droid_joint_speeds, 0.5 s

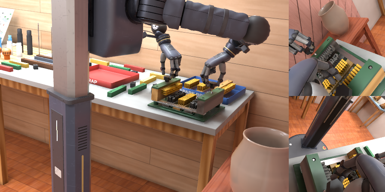R joints 77 50 -93 91 118 -85 -106, 439 -228 141, 1 0 -100, -79 62 0, 27, tips 15 25 124, 24 66 125, 7 68 125, -10 43 56, -22 41 51. L joints 96 27 -121 111 101 -27 -25, 394 -10 137, 0 0 -100, 11 99 0, 46, tips 15 -16 125, 24 -77 125, 6 -78 125, -10 -40 66, -22 -39 60. Torso joints 737. Base. Camera -775 -1063 561, 66 68 -32, 73 -68 6

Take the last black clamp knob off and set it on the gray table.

[-0.02, -0.01, -0.03, -0.02, -0.01, 0.04, -0.03, 0.88, 0.000, 0.000, 0.000, 0.000, 0.000, 0.000, 0.000, 0.000, 0.000, 0.000, 0.000, 0.000, 0.000, 0.000, 0.000, -0.17, 0.01, 0.06, -0.09, 0.00, -0.05, -0.17, 0.52, 0.000, 0.000, 0.000, 0.000, 0.000, 0.000, 0.000, 0.000, 0.000, 0.000, 0.000, 0.000, 0.000, 0.000, 0.000, 0.020, 0.000, 0.000, 0.000]
